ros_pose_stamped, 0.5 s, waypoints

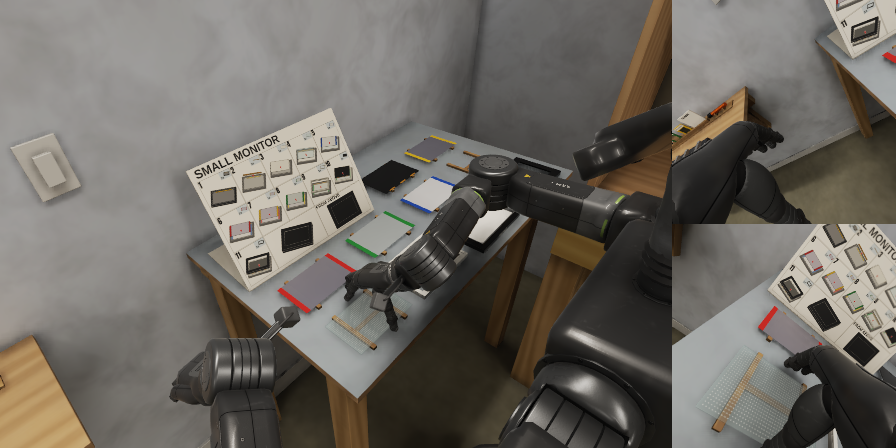R 434 90 30, 5 1 -100, 100 2 5, 96, tips 15 -15 122, 21 104 125, 4 109 124, -12 109 120, -28 107 100. L 438 420 102, 0 0 -100, -99 -17 0, 96, tips 15 12 123, 21 -106 124, 4 -106 125, -13 -107 122, -28 -104 102. Base. Camera 47 508 706, 59 -52 -62, -70 -71 -7
right_pose: {position: {x: 0.4341, y: 0.0901, z: 0.0299}, orientation: {x: 0.699, y: 0.714, z: 0.022, w: 0.014}}
right_gripper: {position: 0.0960}
right_thumb: {thumb_x: 0.0149, thumb_y: -0.0152, thumb_z: 0.1217}
right_index: {index_x: 0.0209, index_y: 0.1043, index_z: 0.1246}
right_middle: {middle_x: 0.0036, middle_y: 0.1086, middle_z: 0.1244}
right_ring: {ring_x: -0.0124, ring_y: 0.1094, ring_z: 0.1204}
right_little: {little_x: -0.0282, little_y: 0.1068, little_z: 0.1000}
left_pose: {position: {x: 0.4384, y: 0.4197, z: 0.1024}, orientation: {x: -0.766, y: 0.643, z: -0.002, w: 0.000}}
left_gripper: {position: 0.0960}
left_thumb: {thumb_x: 0.0151, thumb_y: 0.0121, thumb_z: 0.1231}
left_index: {index_x: 0.0211, index_y: -0.1057, index_z: 0.1242}
left_middle: {middle_x: 0.0040, middle_y: -0.1063, middle_z: 0.1253}
left_ring: {ring_x: -0.0125, ring_y: -0.1068, ring_z: 0.1216}
left_little: {little_x: -0.0282, little_y: -0.1044, little_z: 0.1022}
base: {forward: 0.0000, left: 0.0000, turn_left: 0.000}

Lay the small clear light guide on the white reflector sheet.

right_pose: {position: {x: 0.4340, y: 0.0899, z: 0.0100}, orientation: {x: 0.700, y: 0.714, z: 0.020, w: 0.009}}
right_gripper: {position: 0.0958}
right_thumb: {thumb_x: 0.0149, thumb_y: -0.0145, thumb_z: 0.1216}
right_index: {index_x: 0.0211, index_y: 0.1084, index_z: 0.1227}
right_middle: {middle_x: 0.0037, middle_y: 0.1088, middle_z: 0.1244}
right_ring: {ring_x: -0.0124, ring_y: 0.1094, ring_z: 0.1206}
right_little: {little_x: -0.0282, little_y: 0.1065, little_z: 0.1001}
left_pose: {position: {x: 0.4385, y: 0.4198, z: 0.1024}, orientation: {x: -0.766, y: 0.643, z: -0.002, w: 0.001}}
left_thumb: {thumb_x: 0.0150, thumb_y: 0.0120, thumb_z: 0.1231}
left_index: {index_x: 0.0211, index_y: -0.1056, index_z: 0.1242}
left_middle: {middle_x: 0.0040, middle_y: -0.1062, middle_z: 0.1253}
left_ring: {ring_x: -0.0126, ring_y: -0.1069, ring_z: 0.1215}
